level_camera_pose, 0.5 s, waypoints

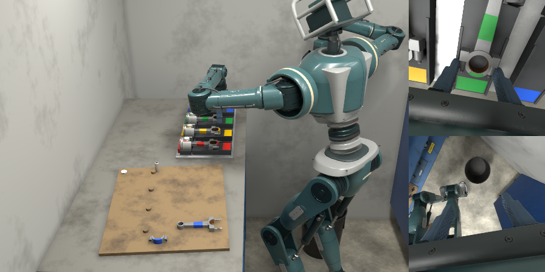R 509 842 2176, 0 100 1, 71 -1 71, 80. L 26 977 1938, 1 100 0, 8 0 100, 56. Base. Camera 1025, -2 48 88, 100 4 0
R627711794500600501571499571080 L506744734501600500508500600056 B500500500

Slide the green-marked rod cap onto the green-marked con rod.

R627711794500600501570500571080 L506744735499600500509500600071
